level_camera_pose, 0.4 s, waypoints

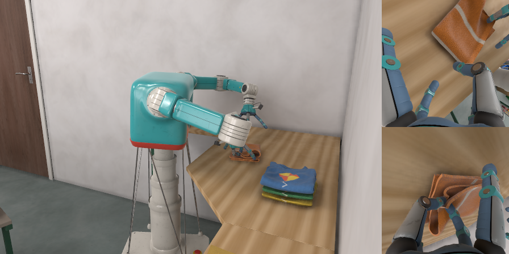R 231 531 1389, 27 85 45, 57 -52 64, 0, tips 0 -7 122, 81 0 120, 0 7 121, -78 0 121. L 300 470 1591, -9 90 -42, -18 -43 -88, 40, tips 0 27 123, 96 0 109, 0 -26 123, -92 0 112. Base. Camera 564, 0 28 96, 100 0 0
R558633597527585545557448564000t500500500i500500500m500500500r500500500 L575618648491590458482457412040t500500500i500500500m500500500r500500500 B500500500

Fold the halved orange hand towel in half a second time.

R555632597t500523482i504500498m500467471r503500501 Lr496500496
